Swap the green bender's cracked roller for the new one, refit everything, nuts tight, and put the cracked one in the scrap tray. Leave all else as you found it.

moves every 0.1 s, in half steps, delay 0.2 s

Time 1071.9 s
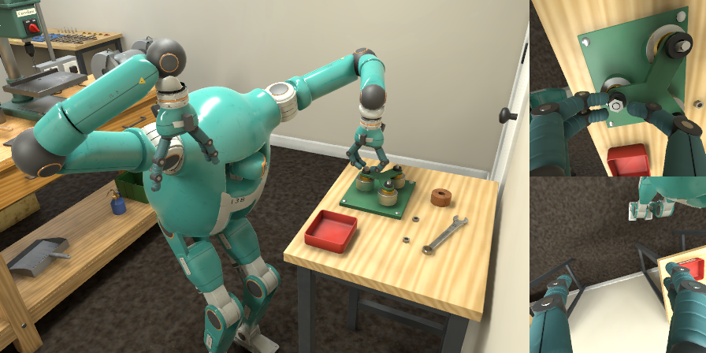C530 R451607446500600500568500573126t500425646i512574647m488574647e388585429 L568663536500600500579500439022t500520630i512481631m488481631e577601610

L500500500500380498500
L500500500500382498500e496492503
L500500500500382498500
L500500500500382500500
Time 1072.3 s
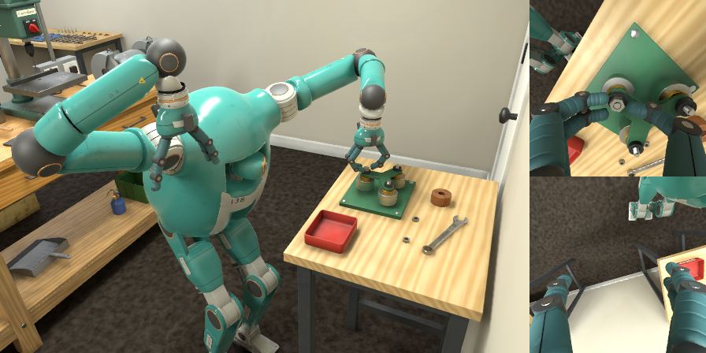C530 R451607446500600500568500573126t500425646i512574647m488574647e388585429 L568664536500600500597500523022t500520630i512481631m488481631e577601610

L500500500502390500500
L500500500502430500500
hold
hold
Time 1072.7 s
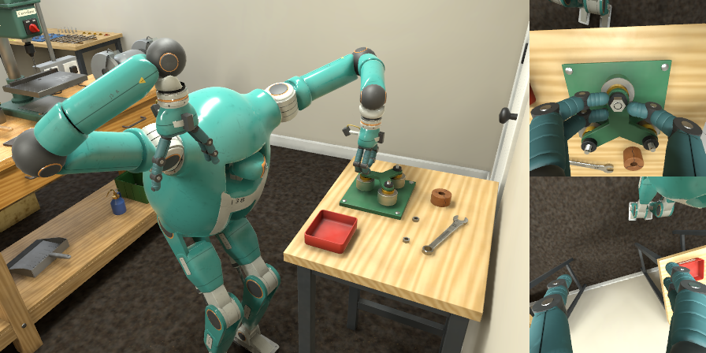C530 R451607446500600500568500573126t500425646i512574647m488574647e388585429 L568663536500600500550500586022t500520630i512481631m488481631e577600610

hold
Lt500495500i500505500m500505500
hold
Lt500495500i500505500m500505500
Lt500501500i500505500m500505500
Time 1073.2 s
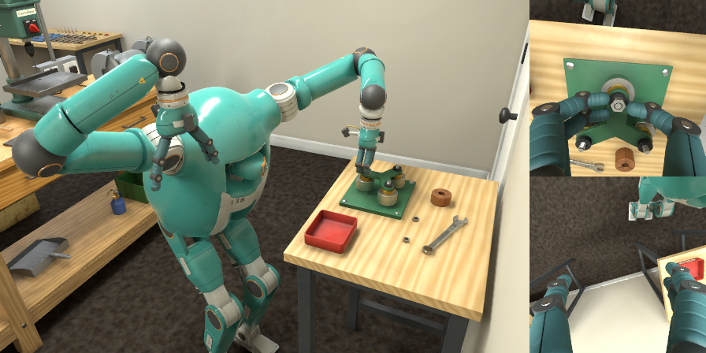C530 R451607446500600500568500573126t500425646i512574647m488574647e388585429 L568664536500600500546500589018t500518630i512483631m488483631e577600610

Li500505500m500505500
Li500505500m500505500
Li500501500m500505500
Lt500499499i500501499m500500499
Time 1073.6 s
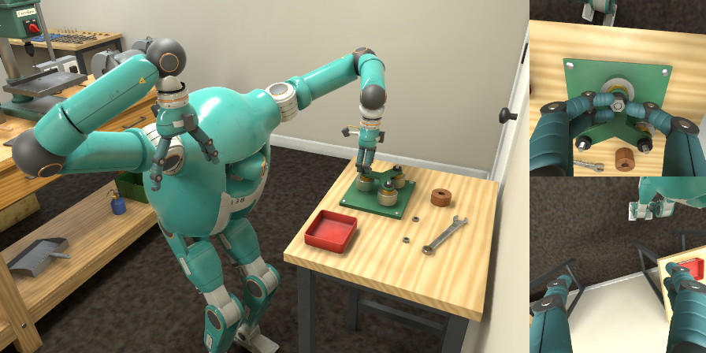C530 R451607446500600500568500573126t500425646i512574647m488574647e388585429 L568663536500600500547500589012t500518630i512489631m488489631e577600610

Lt500495498i500503498m500502498
Lt500492496i500505497m500504497
L500500500500524500500i500506497m500505497
L500500500498572500500t500493497i500507497m500506497
L500500500498604500500
L500500500500614502500e500496500
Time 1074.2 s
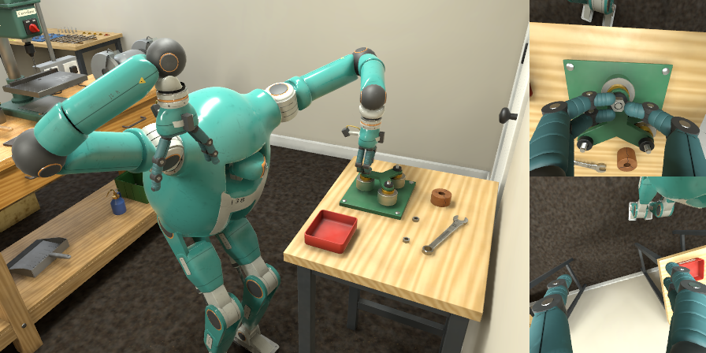C530 R451607446500600500568500573126t500425646i512574647m488574647e388585429 L568663536500600500553500585010t500517629i512489631m488490631e577601610

L502500500500616502500t500492496i500508495m500508496
L502500500498618502500i500509495
L502500500498618500500t500491495m500509495
L502500500498616500500
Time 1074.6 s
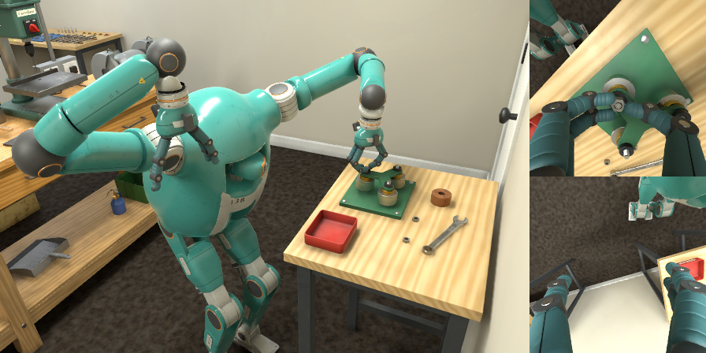C530 R451607446500600500568500573126t500425646i512574647m488574647e388585429 L568663536500600500598500520010t500516629i512489631m488490631e577600610

L504500499500616500500
L504500499500616500500e500496500
L504500497498616502500
L504500497498616502500
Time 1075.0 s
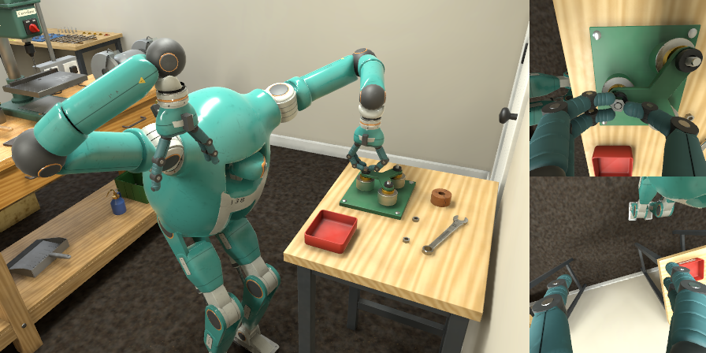C530 R451607446500600500568500573126t500425646i512574647m488574647e388585429 L568663536500600500578500437009t500516629i512489632m488490631e577602610

L504500497498592500500
L504500497500546500500t500492496i500511494
hold
hold
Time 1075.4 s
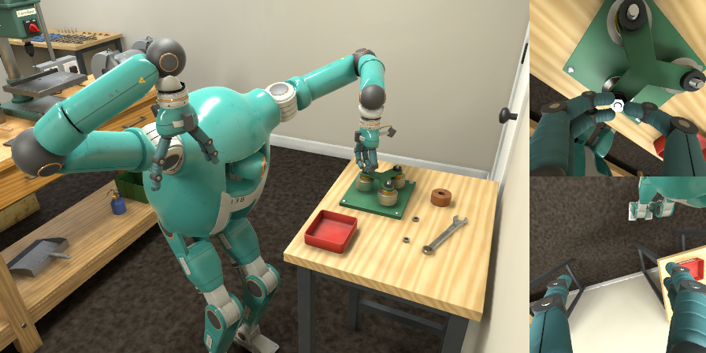C530 R451607447500600500568500573126t500425646i512574647m488574647e388585429 L568663536500600500509500400009t500516629i512488632m488490631e577601610

L504500497498528500500
L504500497498556500500
L503500495498568500500
L503500495498564500500
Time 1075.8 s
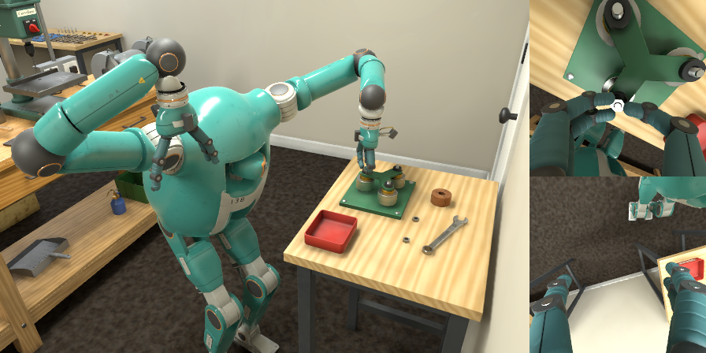C530 R451607446500600500568500573126t500425646i512574647m488574647e388585429 L568663536500600501495501400009t500516629i512488632m488490631e577602610

L503500495498540500500
hold
hold
L503500495500500500500
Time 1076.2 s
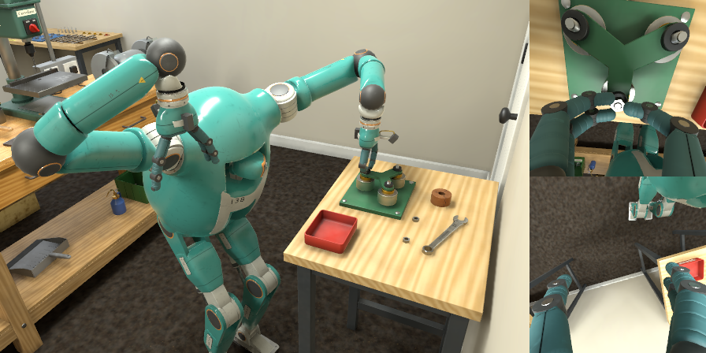C530 R451607447500600500568500573126t500425646i512574647m488574647e388585429 L568663536500600500455500411009t500516629i512488632m488491631e577602610

hold
hold
L503500495498542500500
L501500496498586500500e500498498
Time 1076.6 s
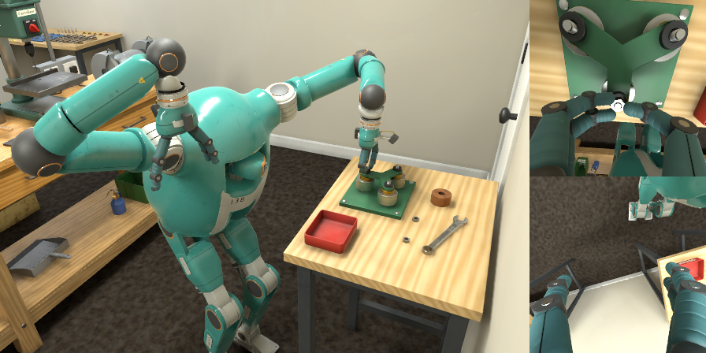C530 R451607446500600500568500573126t500425646i512574647m488574647e388585429 L568663536500600501454501411009t500516629i512488632m488491631e577602610

L501500494498604502500
L501500494498606502500
L501500494498606502500t500494497i500512492
L501500494498606500500e500496500
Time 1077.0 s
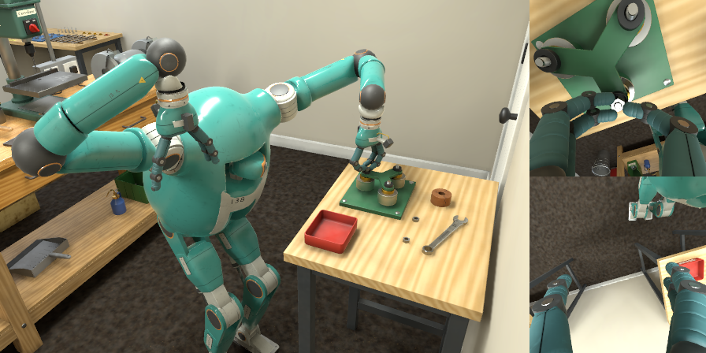C530 R451607447500600500568500573126t500425646i512574647m488574647e388585429 L568663536500600501412500453007t500515629i512488632m488492630e577602610

L501502494498606502500
L501502494498598502500t500493497m500502498
L499502494498562502500i500513492m500499500
L497500493500524500500
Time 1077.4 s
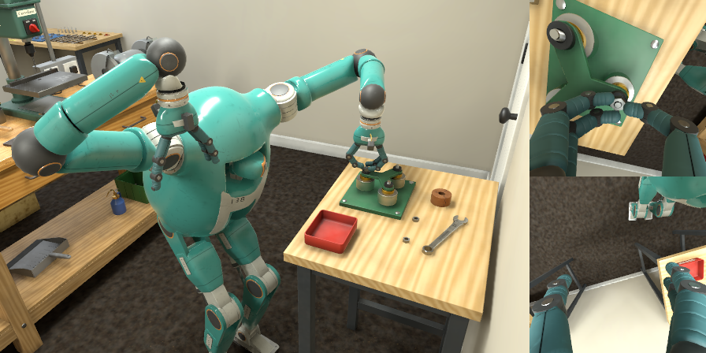C530 R451607447500600500568500573126t500425646i512574647m488574647e388584429 L568663537500600500404500529006t500515629i512488631m488498627e577602610

Lm500497503
Lt500491497i500514493m500498503
L502502500500504500500t500494497i500504499m500500501
L502504500498528502500
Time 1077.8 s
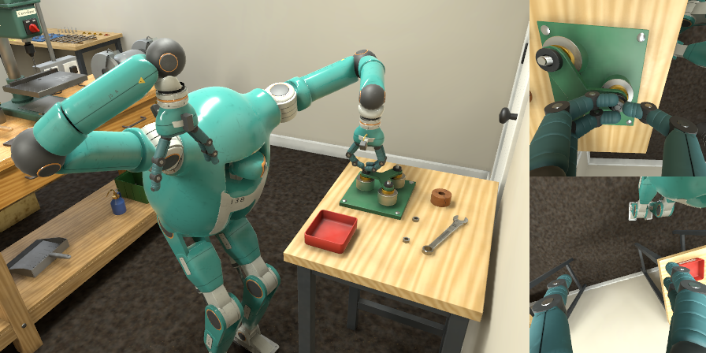C530 R450607446500600500568500573126t500425646i512574647m488574647e388584429 L567663536500600500412500547002t500514629i512493629m488497627e577602610

L502504500498554502500t500496497i500503499m500499501
L504504501500566500500
L504504501500564500500
L504504499500540500500
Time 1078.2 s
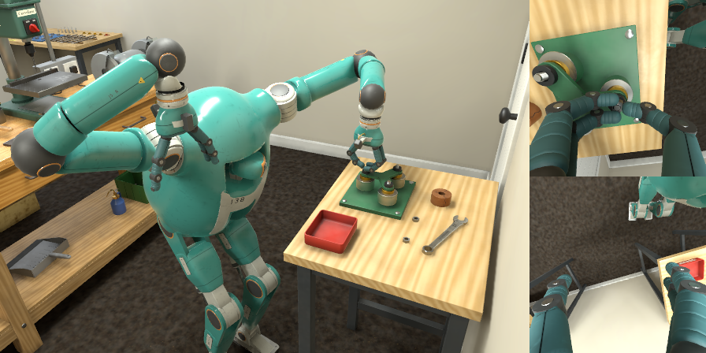C530 R450607446500600500568500573126t500425646i512574647m488574647e388584429 L567663536500600500428500569001t500514629i512494630m488497627e577603610

Lt500493497i500504499m500501501
Lt500492496
Li500503499m500502501
L506502497t500491496i500502499m500502500
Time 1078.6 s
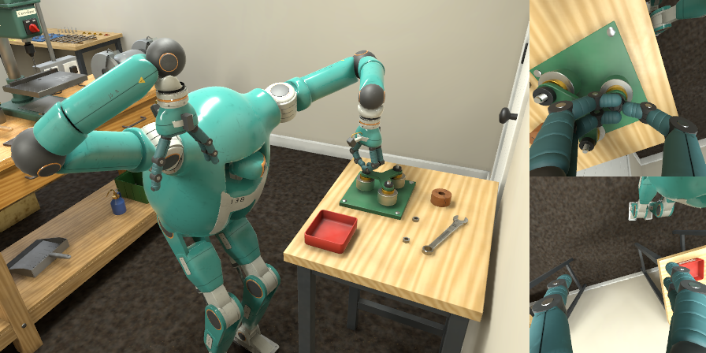C530 R451607447500600500568500573126t500425646i512574647m488574647e388585429 L567663536500600500446500584000t500514629i512497628m488498627e577603610

L506494497i500502499
L506486497t500491495i500502499
L505478495t500490494i500503499m500503499
L503478495t500491495i500503499
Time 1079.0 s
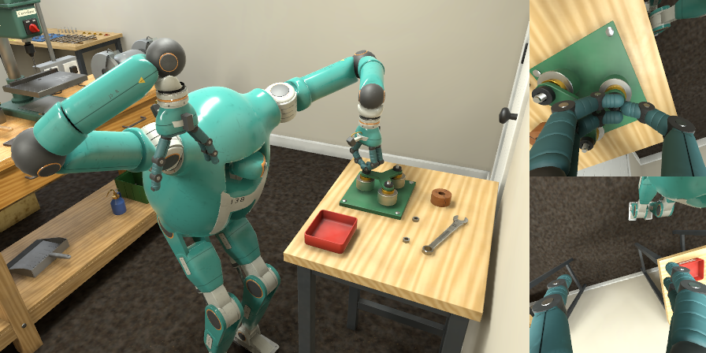C530 R451607447500600500568500573126t500425646i512574647m488574647e388585429 L567663537500600501446499584000t500512630i512499627m488500627e577603610

L500488498m500503500
hold
hold
Li500503499m500503499
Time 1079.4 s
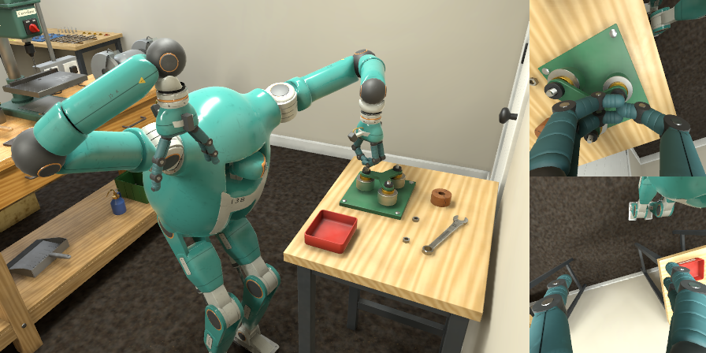C530 R451607446500600500568500573126t500425646i512574647m488574647e388584429 L568659536500600500446500584000t500507627i512500627m488500628e577602610

L500500502t500498498i500499500m500499500
Lt500506501i500490503m500489502
Lt500513503i500482503m500486502
Lt500514502i500482503m500485502
Lm500487502
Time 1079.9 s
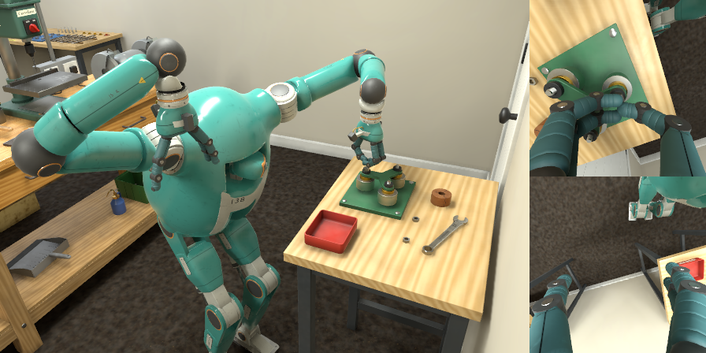C530 R451607446500600500568500573126t500425646i512574647m488574647e388584429 L568659536500600500446500584000t500509628i512495629m488495629e577602610

Li500494500m500492501
hold
Lm500498500
hold
